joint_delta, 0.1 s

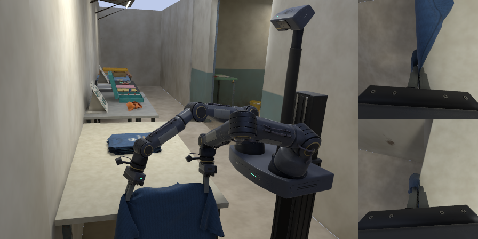R joints -12 85 -7 32 -14 46 8, 745 -38 70, 35 11 -93, 17 -98 -5, 3. L joints -1 73 42 104 96 -75 -99, 394 9 69, 9 23 -97, -21 -95 -25, 3. Torso joints 591. Base. Camera 964 1044 706, -37 -89 -26, -93 37 4

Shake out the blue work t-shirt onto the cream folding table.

R500501500499500500499497 L500500500500500500500497 B491440500
